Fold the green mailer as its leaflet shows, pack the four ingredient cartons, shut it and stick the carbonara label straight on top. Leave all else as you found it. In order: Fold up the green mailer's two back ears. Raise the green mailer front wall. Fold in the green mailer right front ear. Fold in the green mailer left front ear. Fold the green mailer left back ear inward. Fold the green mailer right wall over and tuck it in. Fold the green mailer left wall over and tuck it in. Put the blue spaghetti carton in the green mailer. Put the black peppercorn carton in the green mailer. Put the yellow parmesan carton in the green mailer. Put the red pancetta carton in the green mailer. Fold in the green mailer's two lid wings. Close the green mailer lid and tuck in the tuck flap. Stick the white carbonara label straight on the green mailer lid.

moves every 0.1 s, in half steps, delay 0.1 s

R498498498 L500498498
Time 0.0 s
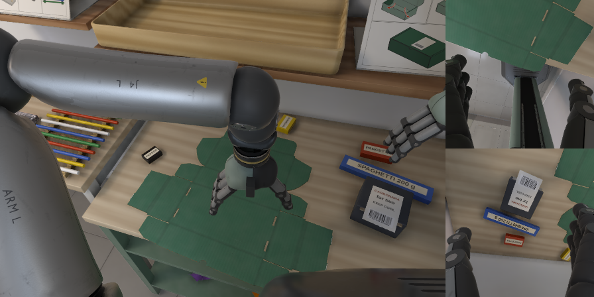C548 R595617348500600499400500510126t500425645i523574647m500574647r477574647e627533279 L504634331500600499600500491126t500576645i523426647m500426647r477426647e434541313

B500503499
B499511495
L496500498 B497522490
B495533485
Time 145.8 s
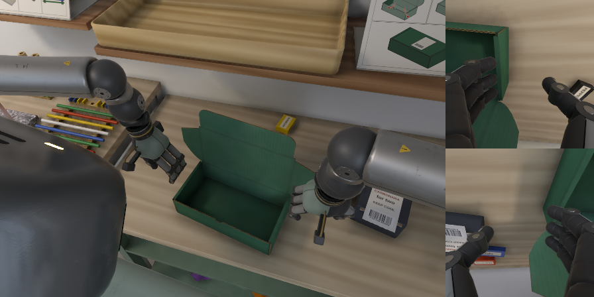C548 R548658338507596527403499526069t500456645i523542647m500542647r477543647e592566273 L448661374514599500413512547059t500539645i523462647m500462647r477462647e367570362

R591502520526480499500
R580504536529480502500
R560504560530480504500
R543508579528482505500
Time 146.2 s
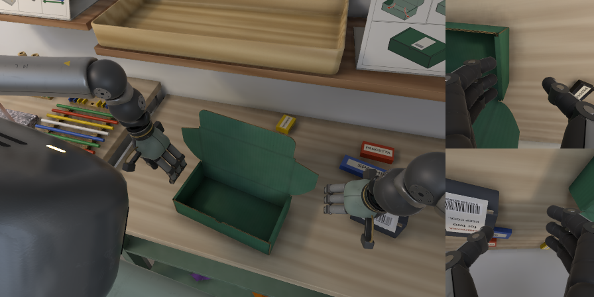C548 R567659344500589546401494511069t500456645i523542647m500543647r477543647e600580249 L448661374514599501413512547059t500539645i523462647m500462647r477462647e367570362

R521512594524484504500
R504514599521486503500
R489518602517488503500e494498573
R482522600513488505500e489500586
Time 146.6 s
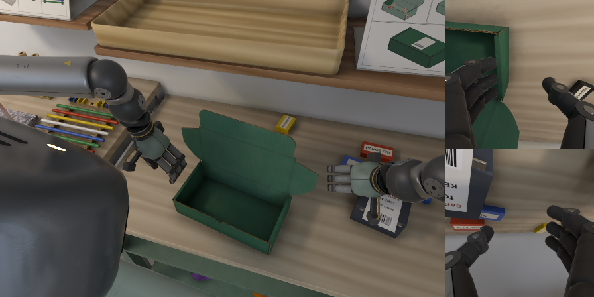C548 R572663365492580560400491499069t500456645i523542647m500543647r477543647e601585251 L448661374514599501413512547059t500539645i523462647m500462647r477462647e368570362

R479528599510486507500e484504591
R479536598507484506500
R479540598504482505500
R480542595501480506500
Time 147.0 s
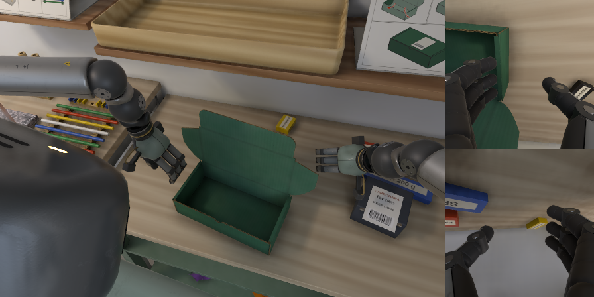C548 R569670387482575563402488487069t500456645i523542647m500543647r477543647e597586269 L448661374514599501413512547059t500539645i523462647m500462647r477462647e367571362

R484542591496476506500
R489544582494470505500
R492536561495468502500
R496528539496466500500
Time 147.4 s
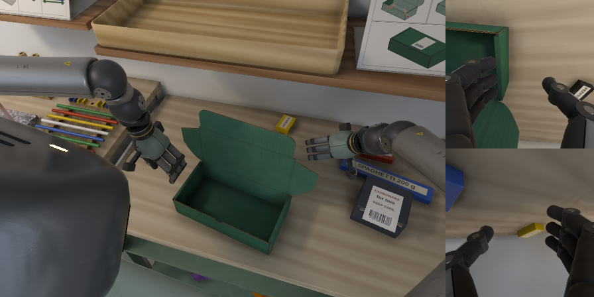C548 R567680405467576556407483469069t500456645i523542647m500543647r477543647e588592291 L448661374514599501413512547059t500539645i523462647m500462647r477462647e367570362

R501522522495466498500
R507518510497466497500
R524514496497466499500
R540512482497466499500
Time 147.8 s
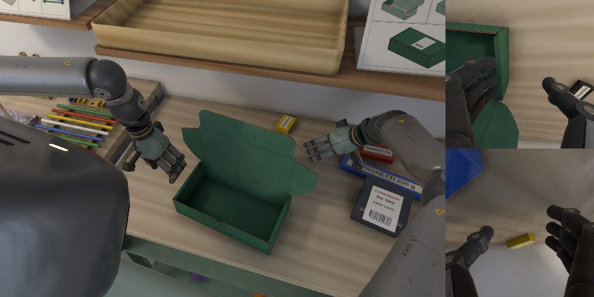C548 R568684410455578543418483446069t500456645i523542647m500543647r477543647e577597305 L448661374514599501413512547059t500539645i523462647m500462647r477462647e367570362

R546506475500472500500
R541500475500480500500
R527498481500490500500
hold
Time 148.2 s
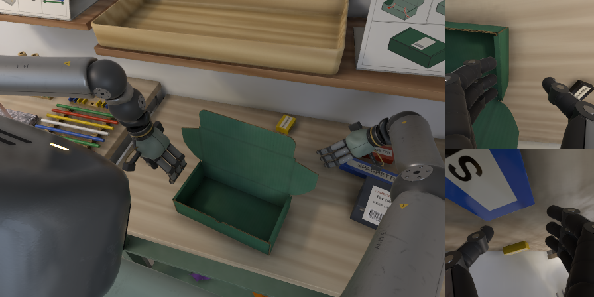C548 R577686405448579533429482432069t500456645i523542647m500543647r477543647e570603312 L448661374514599501413512547059t500539645i523462647m500462647r477462647e367570362

hold
hold
hold
hold
R498496495
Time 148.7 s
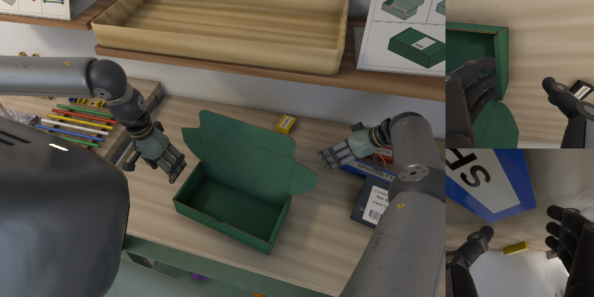C548 R577686405448579533430482431069t500456645i523542647m500543647r477543647e570604312 L448661374514599500413512547059t500539645i523462647m500462647r477462647e367570362

hold
hold
R498498495
hold
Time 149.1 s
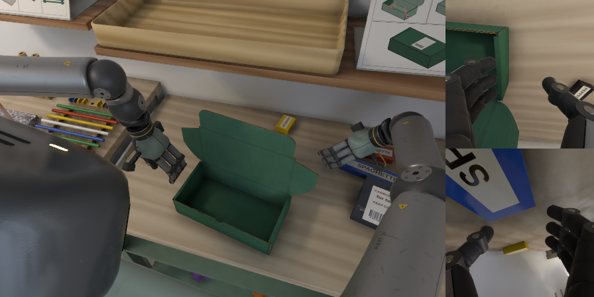C548 R577686405448579533429482431069t500456645i523542647m500543647r477543647e570603312 L448661374514599500413512547059t500539645i523462647m500462647r477462647e367570362

hold
R520500482t500504500i500497500m500497500r500497500
R541502468t500507500i500493500m500493500r500493500
R545504464t500511500i500490500m500490500r500490500
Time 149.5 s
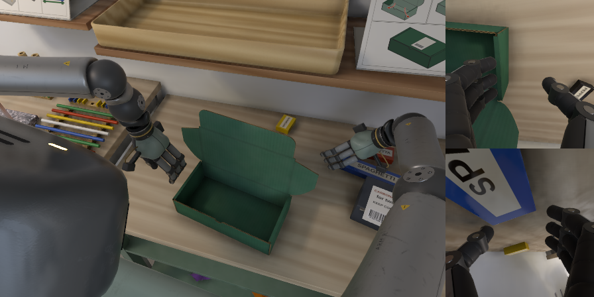C548 R580686403448579533429482432067t500457645i523542647m500542647r477542647e571603311 L448661374514599500413512547059t500539645i523462647m500462647r477462647e367570362

R537504470t500512500i500488500m500488500r500488500
R524502480t500512500i500488500m500488500r500488500
Ri500493500m500492500r500493500
Rt500504499i500500499m500498499r500500499
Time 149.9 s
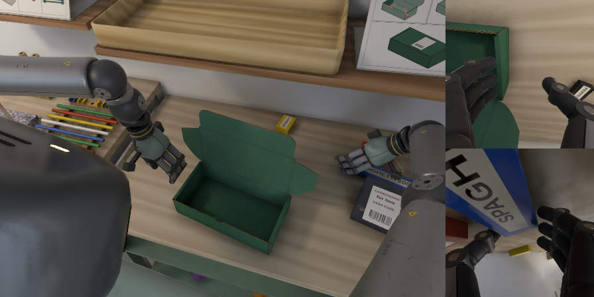C548 R587687398448579533430482431047t500467645i523530647m500532647r477529647e574605308 L448661374514599501413512547059t500539645i523462647m500462647r477462647e367570362

Rt500512497i500497499m500493498r500498499
Rt500520494i500494498m500488497r500494498
Rt500519494
R498498496502500499500t500521493i500488498m500482496r500491498
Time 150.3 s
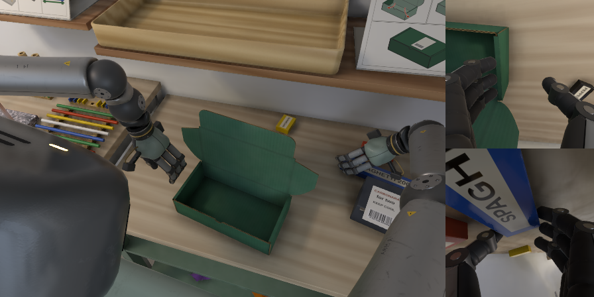C548 R587687398448579533430482431045t500471644i523529646m500534647r477525646e574605308 L448661374514599500413512547059t500539645i523462647m500462647r477462647e367570362

R495498498t500519494m500480496
R484498503i500487498r500495499
R470498511
R449496523
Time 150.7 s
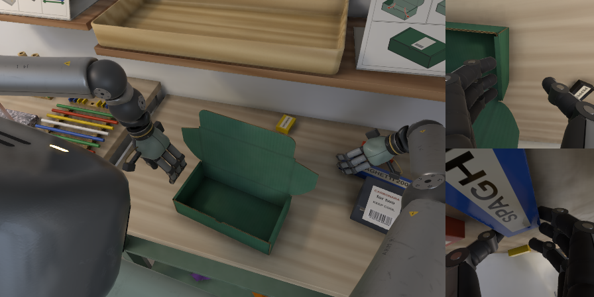C548 R586687399448579533430482431044t500472644i523529646m500533647r477518644e574604308 L448661374514599501413512547059t500539645i523462647m500462647r477462647e367570362

R429496532
R420498537
R419500535t500520494i500484496m500486497r500498500
R420500532500498500500
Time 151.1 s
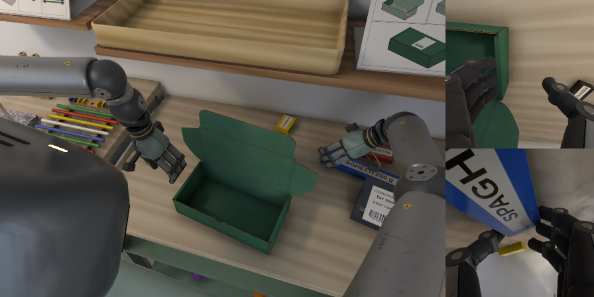C548 R571686406448578533430482431038t500472644i523529647m500529646r477517644e571602311 L448661374514599501413512547059t500539645i523462647m500462647r477462647e367570362

R420500532
R418500528
R419500524
R426500521501510497500
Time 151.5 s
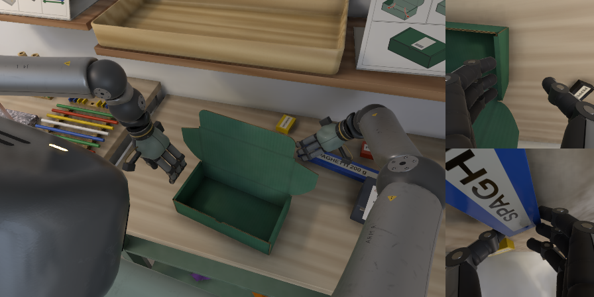C548 R555686413447578532430482431038t500473644i523530647m500529646r477516644e566602315 L448661374514599500413512547059t500539645i523462647m500462647r477462647e367570362

R432500515501522497500e507484497
R456498505500530500500e521482484
R475498498500534500500e526488479
R493498494502536499500e532500474
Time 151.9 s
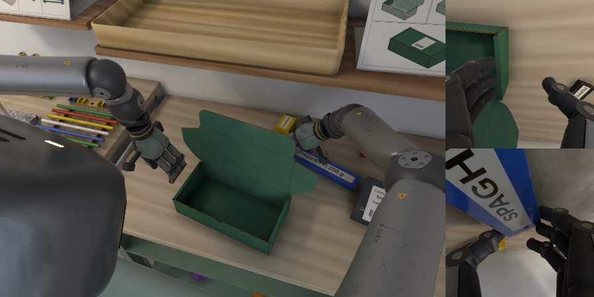C548 R543687416453579540420482443038t500473644i523530647m500529646r477516644e567598315 L448661374514599501413512547059t500539645i523462647m500462647r477462647e367570362

R504498489502536499500e532500474
R515498484500536500500e530500473
R520496482500536500500
R524496480500534500500
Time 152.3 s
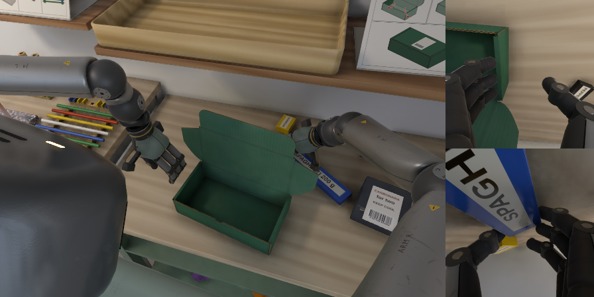C548 R544687414466578552408482466038t500473644i523530647m500529646r477516644e575597308 L448661374514599500413512547059t500539645i523462647m500462647r477462647e367570362

R525496478499534498500
R528496474499536498500
R530496473500534500500
R528496479500528500500
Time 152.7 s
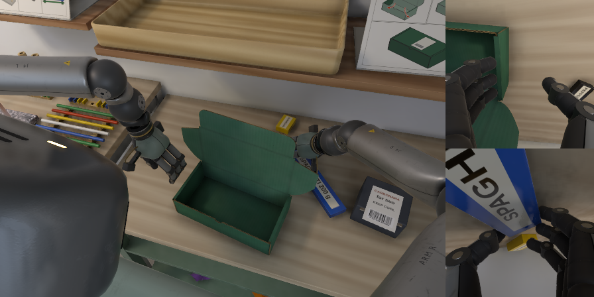C548 R551687410481579559402482492038t500473644i523530647m500529646r477516644e581597301 L448661374514599500413512547059t500539645i523462647m500462647r477462647e367570362

R521496484500520500500t500518494i500483495m500487498r500501500
R509498491500510500500
hold
hold
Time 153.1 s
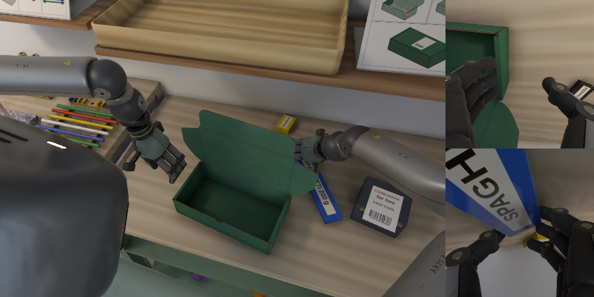C548 R555687407488578561402482504037t500473644i523530647m500529646r477516644e584597298 L448661374514599501413512547059t500539645i523462647m500462647r477462647e367570362

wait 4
R502498499
hold
R499498498
hold
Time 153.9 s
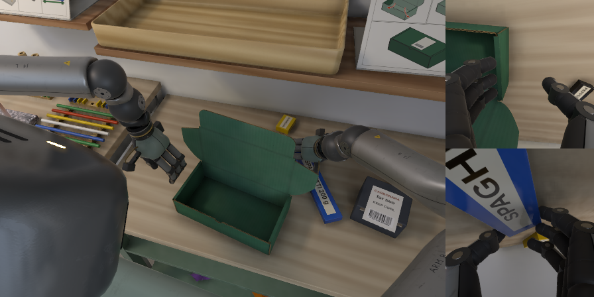C548 R555687408488578561402482504037t500473644i523530647m500529646r477516644e584597298 L448661374514599500413512547059t500539645i523462647m500462647r477462647e367570362

hold
Rt500509498i500491498m500493499 L480508509t500501500i500499500m500499500r500499500
Rt500499500i500499500m500499500 L460520523502502499500
Ri500501500m500501500r500501500 L441532534505508502500
L429538541506514504500t500501500m500499500
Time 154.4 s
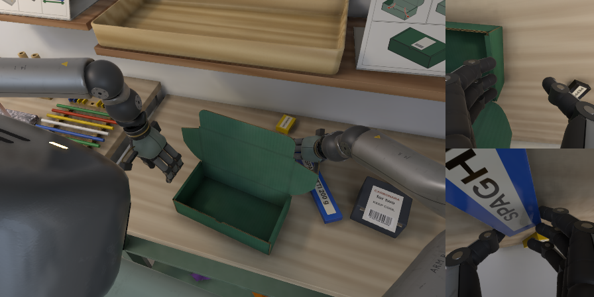C548 R555687408488578561402482504038t500472645i523530647m500529646r477516644e584597298 L444663377514599501413512548060t500540645i523462647m500462647r477462647e364572361

Rt500500499i500501500m500502500r500502500 L426540545508516503500
Ri500501500m500503500r500502500 L429540548511518504500e466520483
Rt500496499i500504499m500507500r500506500 L437540555511518504500e480516489
R500498496t500491500i500508499m500511500r500515502 L450536564509516505500
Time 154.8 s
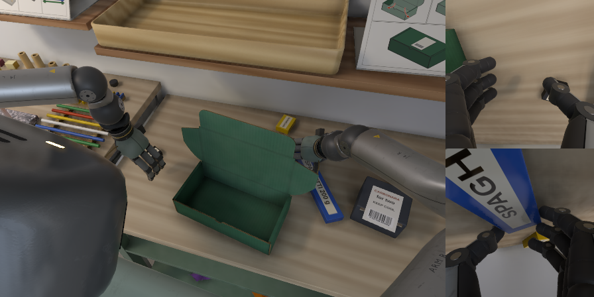C548 R554687408488579561402482504041t500470644i523532648m500529646r477518644e584597298 L428672387512599505419507558061t500540645i523462647m500461647r477461647e355578357

R502500486497498497500t500487501i500510499m500511500r500519502 L477532574509516505500
R506500471489492494500t500491501i500506500m500507500r500516502 L502524581509516505500
R509498448479486488500i500501500m500502500r500510501e499468503 L515514568505510502500e530502522
R513498426470482483500m500499500e497456503 L515508548e539498522
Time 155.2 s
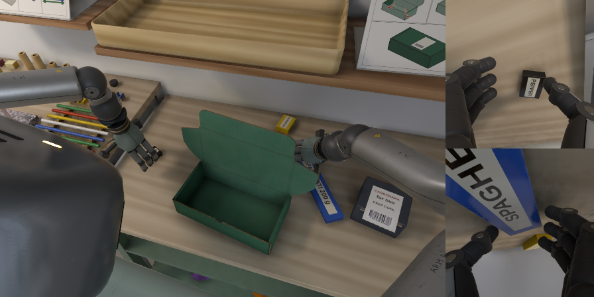C548 R555687405488581557401484502062t500461645i523541647m500540646r477534646e584596297 L422679403510599509427501568061t500540645i523462647m500461647r477461647e357580359

R512498415468478482500e494456505 L509502524
R512498415468478482500
R511500427471482485500r500501500
R508500446477486488500t500502500i500498500m500498500r500498500
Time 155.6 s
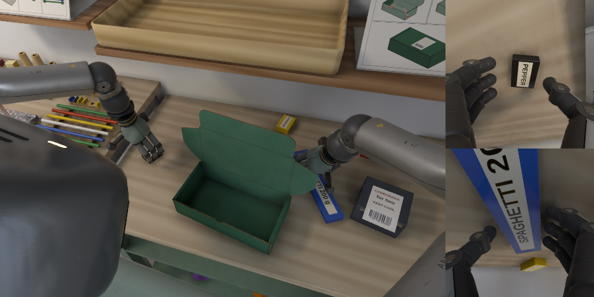C548 R558687388492593536401496489063t500459645i523540647m500540646r477539647e584587297 L424681410510599510428500569061t500540645i523462647m500461647r477461647e362580362

R504500470486492493500t500505500i500495500m500495500r500495500
R501502488t500509500i500492500m500492500r500491500
Rt500511500i500489500m500489500r500489500
Rt500511500i500488500m500489500r500489500
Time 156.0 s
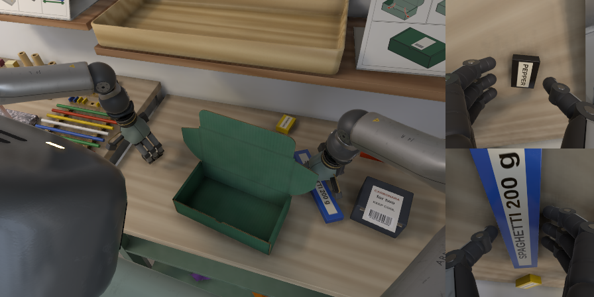C548 R558687380495597525401500483053t500464645i523536647m500535646r477533647e583584298 L424681410510599510428500569061t500540645i523462647m500461647r477461647e362580362

Rt500504500i500498500m500498500r500498500
Rt500512497i500498499m500496499r500495499
Rt500520494i500495498m500493498r500491498
Rt500521493i500493498m500491498r500489497
Rt500522493i500489498m500487497r500486497
